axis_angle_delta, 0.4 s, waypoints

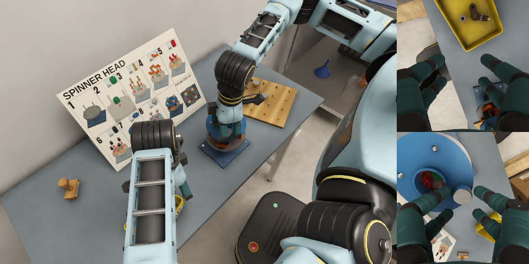R 374 56 163, 5 6 -100, -75 66 0, 29, tips 19 -23 131, 19 22 131, -19 22 131, -19 -22 131. L 386 275 175, 0 0 -100, 91 -42 0, 46, tips 19 31 131, 19 -31 131, -19 -32 131, -19 31 131. Base. Camera 184 406 739, 36 -44 -82, -82 -57 -5

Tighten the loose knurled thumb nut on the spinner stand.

right position: -1.2 0.2 0.0; rotation: 0.00 0.00 1.00 67.5; gripper: 2.8; thumb: 0.0 0.0 0.0; index: 0.0 0.0 0.0; middle: 0.0 0.0 0.0; ring: 0.0 0.1 0.0
left position: 0.0 0.0 0.0; gripper: 4.6; thumb: 0.0 0.0 0.0; index: 0.0 0.0 0.0; middle: 0.0 0.0 0.0; ring: 0.0 0.0 0.0
base: 0.0 0.0 0.0
